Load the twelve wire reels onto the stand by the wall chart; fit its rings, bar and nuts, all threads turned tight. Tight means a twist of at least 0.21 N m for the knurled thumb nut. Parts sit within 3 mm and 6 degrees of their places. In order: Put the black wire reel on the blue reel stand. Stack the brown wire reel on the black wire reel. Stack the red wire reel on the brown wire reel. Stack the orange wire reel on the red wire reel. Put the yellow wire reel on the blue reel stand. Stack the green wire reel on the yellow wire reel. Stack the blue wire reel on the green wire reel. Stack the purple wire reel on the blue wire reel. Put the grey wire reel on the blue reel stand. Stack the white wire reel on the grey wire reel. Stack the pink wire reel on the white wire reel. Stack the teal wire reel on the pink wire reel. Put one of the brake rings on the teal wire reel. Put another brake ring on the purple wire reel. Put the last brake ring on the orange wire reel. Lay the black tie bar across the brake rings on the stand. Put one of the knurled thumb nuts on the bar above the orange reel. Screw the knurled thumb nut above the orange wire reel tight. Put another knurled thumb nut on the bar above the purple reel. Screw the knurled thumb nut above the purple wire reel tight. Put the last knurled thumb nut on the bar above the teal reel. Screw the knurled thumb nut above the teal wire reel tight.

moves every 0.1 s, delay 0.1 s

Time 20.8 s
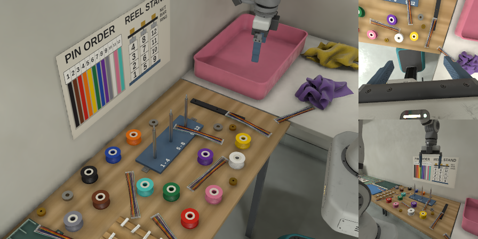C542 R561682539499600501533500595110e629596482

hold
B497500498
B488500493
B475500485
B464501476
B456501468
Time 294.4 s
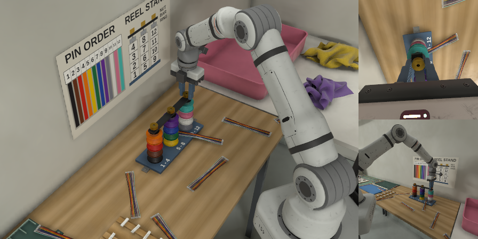C542 R506739553499600501568501427027e546631485

R499499500500561500500
R499499500500561500500
R499499500500561500500
R499499500500561500500
R499499500500557500510
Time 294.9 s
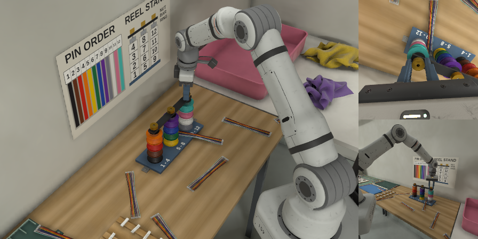C542 R506739553500600501470501404027e546631485

R499499500500538500507
hold
R500500500500503500500
hold
hold
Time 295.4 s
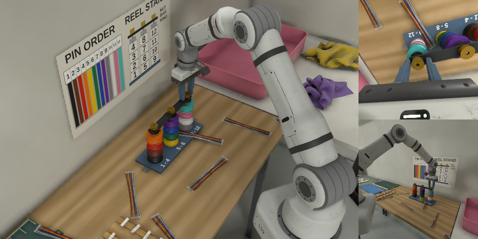C542 R505739553500600501432500426034e545631485

hold
hold
R500499500500477500500
R500499500500454500500
R500500500500440500500
R500500500500439500500
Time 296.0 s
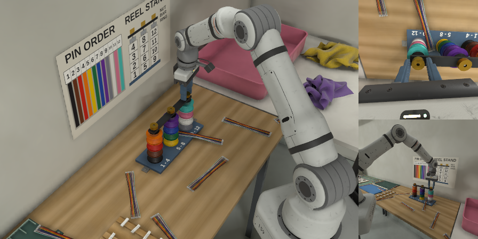C542 R505739553500600501476501403034e545631485

R500500500500439500500
R500500500500440500500
R500500500500440500500
R500500500499439500500
R500500500499439500500
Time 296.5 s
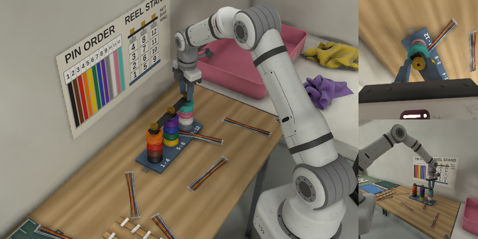C542 R505739553499600501572501431034e546631485

R500500500500439500500
R500499500500440500500
R500499499500440500500
R500500500500439500500
R500500500500439500500
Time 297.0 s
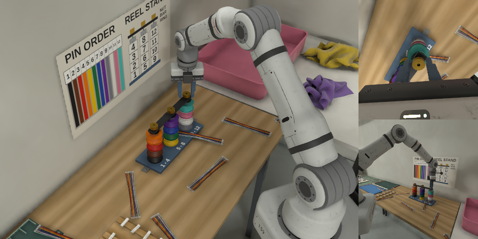C542 R505739553500600501596500528034e546631485

R500500500500439500500
R500500500500440500500
R500500500500440500500
R500500500500439500500
R500500500500439500500
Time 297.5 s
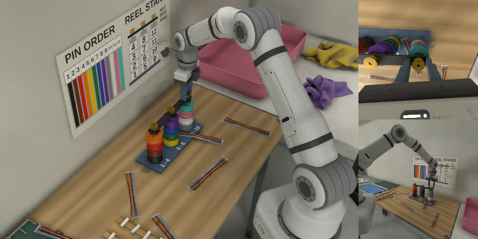C542 R505739553500600501513500599034e545631485

R500500500500439500500
R500500500500440500500
R500499500500440500500
R500499500500440500500
R500499500500439500500
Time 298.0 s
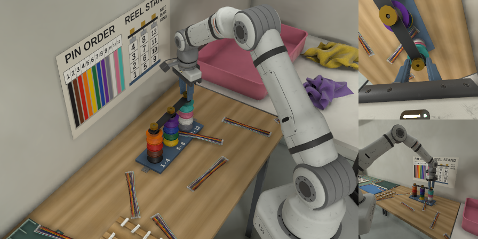C542 R505739553500600501428499569034e545631485

R500500500500439500500
R500500500500443500500
R500500500500463500500
R500500500500484500500
hold
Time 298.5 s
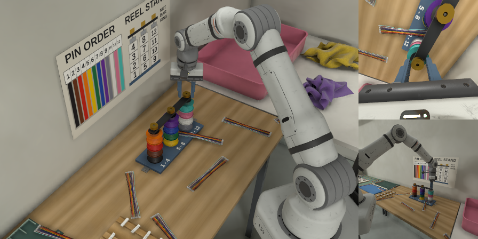C542 R505739553500600501400500501034e545631485

R500500500500500500485
hold
hold
hold
hold
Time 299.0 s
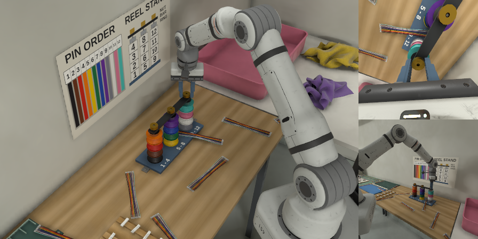C542 R506739553500600501400500501027e545631485

hold
R499500500500504501500
R499500500500523500500
R499500500500545500500
R499500500500558500500
R499500500500561500500
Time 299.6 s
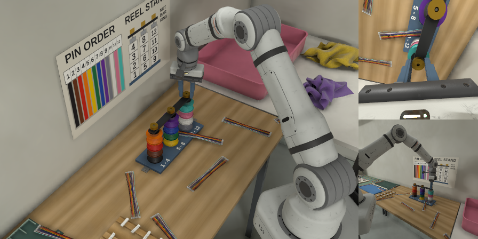C542 R506739553500600500408500540027e545631485

R499500500500561500500
R499500500500561500500
R499500500500561500500
R499500500500561500500
R499500500500562500500
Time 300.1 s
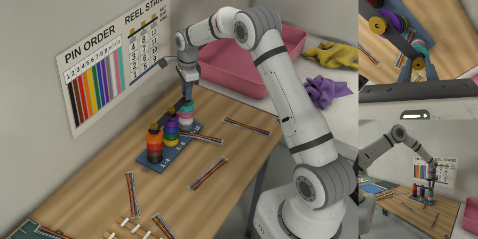C542 R506739553500600500488500599027e546631485

R499500500500562500500
R499500500500561500500
R499500500500561500500
R499500500500561500500
R499499500500561500500
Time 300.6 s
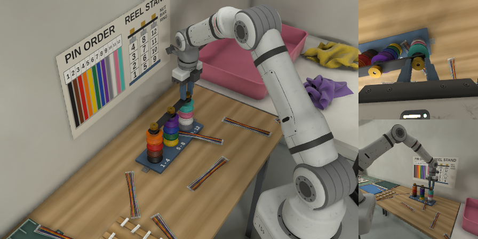C542 R506739553499600500580501560027e546631485

R499499500500561499500
R499499500500562499500
R499499500500562500500
R499499500500561500500
R499499500500561500500
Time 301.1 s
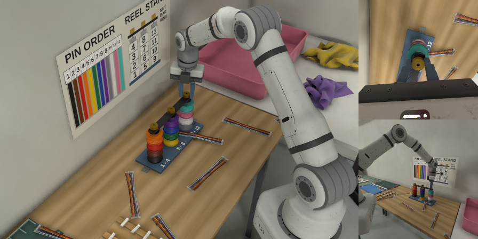C542 R506739553499600500587501451027e546631485

R499499500500561500500
R499499500500561500500
R499499500500560500500
R499499500500560500500
R499499500500561500500
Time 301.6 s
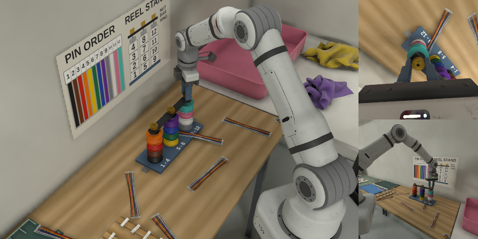C542 R506739553499600501512501401027e546631485

R499499500500561500500
R499499500500557500510
R499499500500537500507
R499499500500516500500
hold
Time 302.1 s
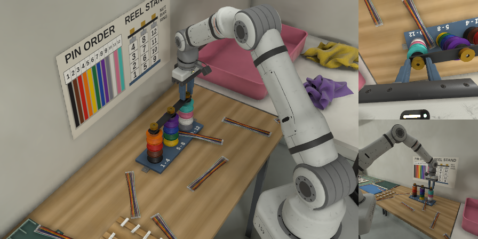C542 R505739553499600501433500426034e546631485

hold
hold
R500500500500477500500
R500500500500453500500
R500500500500440500500
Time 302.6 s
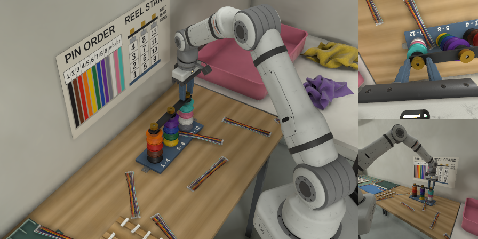C542 R505739553499600501467501406034e545631485

R500500500500440500500
R501500500500440500500
R501500500500439500500
R500500500500439500500
R500499500500439500500
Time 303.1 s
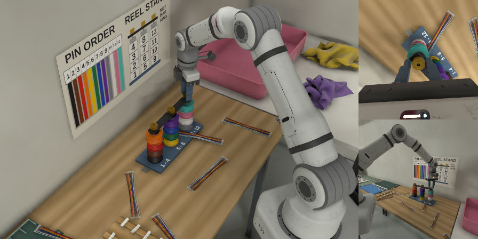C542 R505739553499600501557501418034e546631485

R500500500500440500500
R500500500500440500500
R500500499500439500500
R500499500500439500500
R500499500500439500500
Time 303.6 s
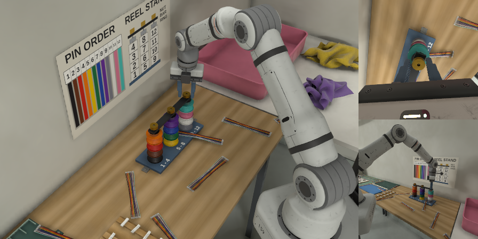C542 R505739553499600501598501518034e546631485

R500500500500440500500
R500500500500440500500
R500500500500439500500
R500500500500439500500
R500500500500439500500
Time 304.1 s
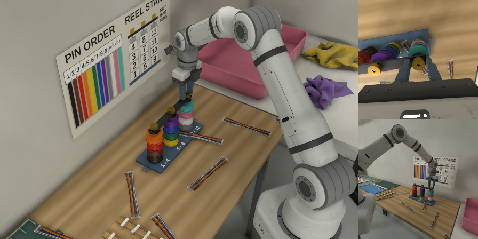C542 R505739553499600500543500590034e546631485

R500500500500440500500
R500500500500440500500
R500500500500439500500
R500500500500439500500
R500500500500439500500
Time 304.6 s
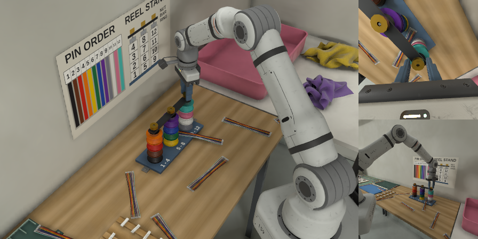C542 R505739553500600500444500583034e545632485

R500500500500440501500
R500499500500440501500
R500499500500443500500
R500500500501462500500
hold
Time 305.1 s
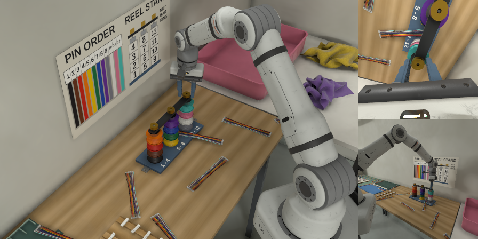C542 R505739553500600501400500503034e545631485

hold
R500499500500500500485
hold
hold
hold
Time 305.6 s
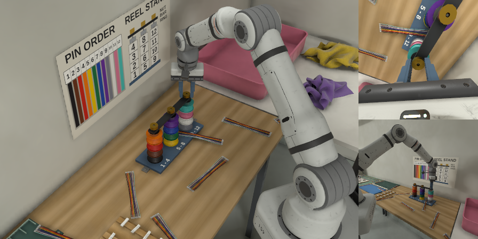C542 R506739553500600501400500501026e546631485

R499500500500504500500
R499500500500523500500
R499500500500545500500
R499500500500558500500
R499500500500561500500
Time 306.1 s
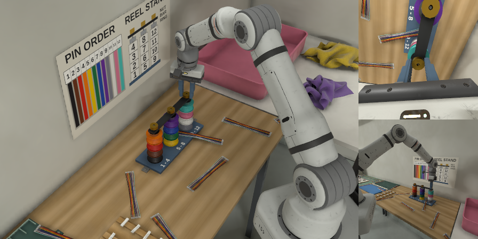C542 R506739553500600501413499549026e545631485

R499500500500562500500
R499500500500562500500
R499500500500561500500
R499500500500561500500
R499500500500561500500
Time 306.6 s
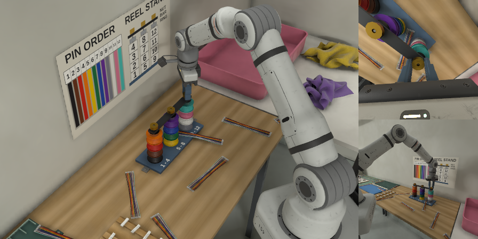C542 R506739553500600500509500600025e546631485

R499500500500562500500
R499500500500562500500
R499499500500561500500
R499499500500561500500
R499499500500561500500
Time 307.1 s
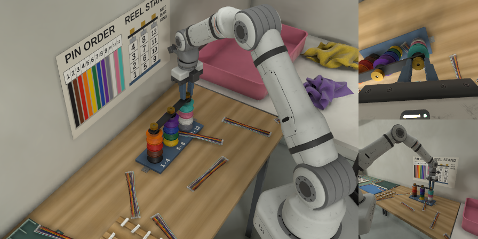C542 R506739553499600500586500552025e546631485

R499499500500562500500
R499499500500562500500
R499499500500561500500
R499499500500561500500
R499499500500561500500
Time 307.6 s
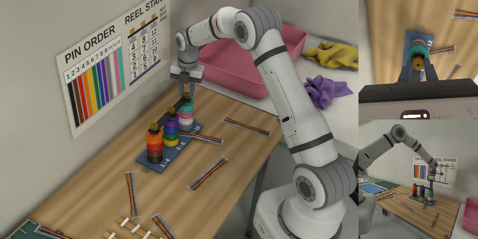C542 R506739553499600501582501443025e546631485

R499499500500562500500
R499499500500562500500
R499499500500561500500
R499499500500561500500
R499499500499561500500
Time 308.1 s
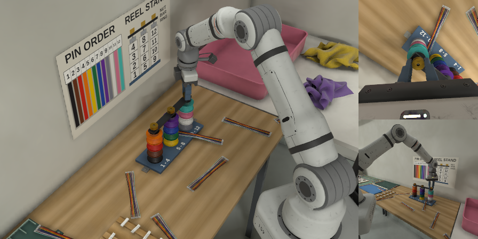C542 R506739553499600501502501400025e546631485

R499499500499562500500
R499499500500558500510
R499499500500538500509
R499499500500516500500
hold
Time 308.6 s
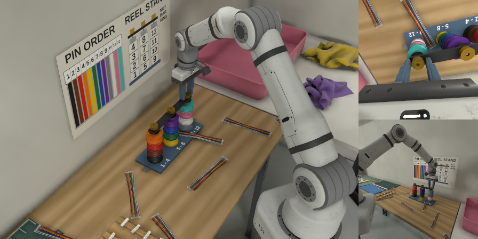C542 R505739553499600501433500426034e546631485

hold
hold
R500500500500477500500
R500500500500454500500
R500500500500441500500
R500500500500440500500
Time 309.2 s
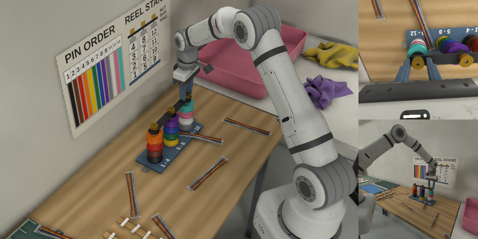C542 R505739553499600501467501406034e545631485

R500500500500439500500
R500500500500439500500
R500500500500439500500
R500499500500440500500
R500499500500440500500
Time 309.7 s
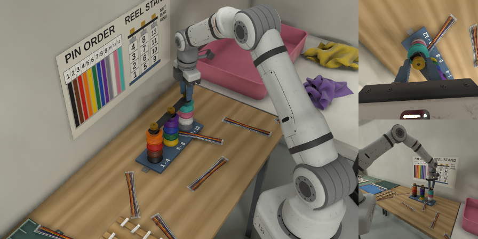C542 R505739553499600501565501424034e546631485

R500499500500439500500
R500500500500439500500
R500500500500439500500
R500500500500440500500
R500500500500440500500
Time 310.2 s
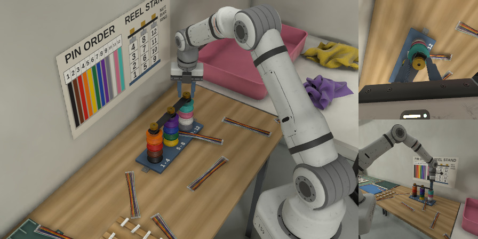C542 R505739553499600501598501518034e546631485

R500500500500439500500
R501500500500439500500
R501500500500439500500
R500500500500440500500
R499500500500439500500
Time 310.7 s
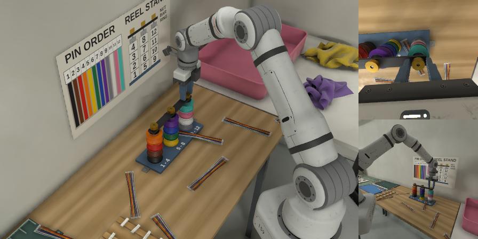C542 R505739553499600500524500597034e546631485

R500500499500439500500
R500500500501439500500
R500499500501440500500
R500499500500440500500
R500500500500440500500
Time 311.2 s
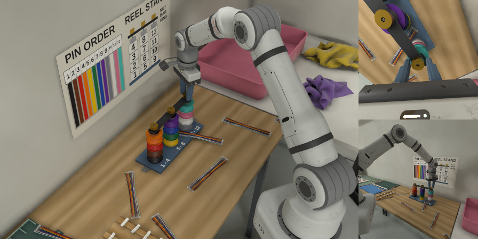C542 R505739553500600501435499576034e545631485

R500500500500439500500
R500500500500443500500
R500500500500462500500
R500500500
hold
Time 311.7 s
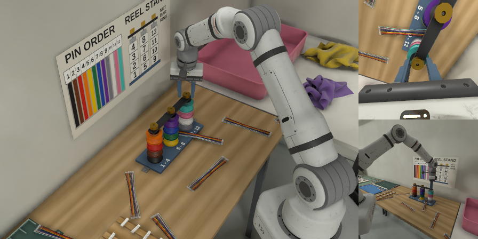C542 R505739553500600501400500501034e545631485

R500499500500500500480
R500500500
hold
hold
hold
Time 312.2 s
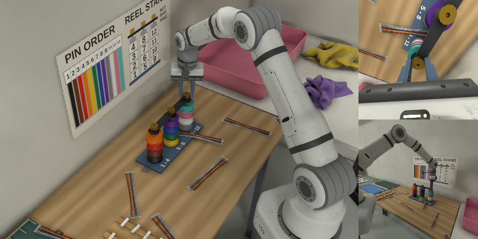C542 R506739553500600501400500501026e545631485

hold
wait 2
R499500500500523500500
R499500500500545500500
R499500500500558500500
R499500500500559500500
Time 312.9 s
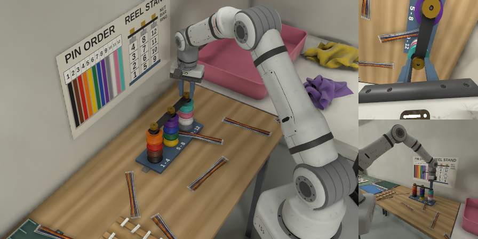C542 R506739553500600501412500547026e546631485

R499500500500560500500
R499500500500560500500
R499500500500559500500
R499500500500559500500
R499500500500559500500
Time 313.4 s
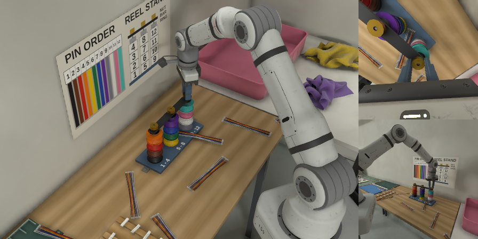C542 R506739553500600500493500600026e546631485

R499500500500560500500
R499500500500560500500
R499500500500560500500
R499500500500559500500
R499500500500559500500
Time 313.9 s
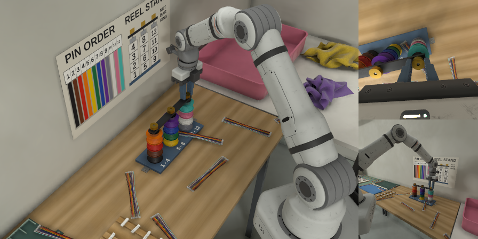C542 R506739553499600500581500559026e546631485

R499500500500559500500
R499500500500560500500
R499500500500559500500
R499500500500559500500
R499500500500559500500
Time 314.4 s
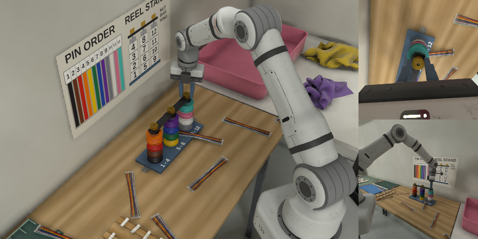C542 R506739553499600501593501463026e546631485

R499500500500559500500
R499500500500559500500
R499500500500557500500
R499500500500544500500
R499499500500531500500
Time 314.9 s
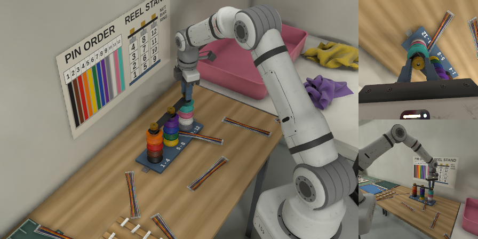C542 R506739553499600501524501403026e546631485

R499499500500523500500
R499499500500521500500
R499499500500520500500
R499499500500520500500
R499499500500520500500
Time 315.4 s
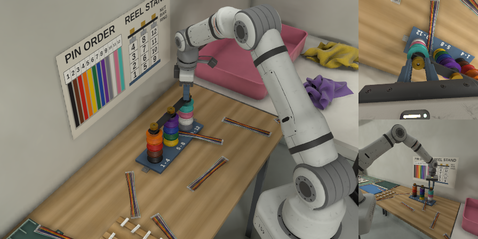C542 R506739553500600501487501401026e546631485

R499499500500521500500
R499499500500521500500
R499499500500521500500
R499499500500520500500
R499499500500521500500
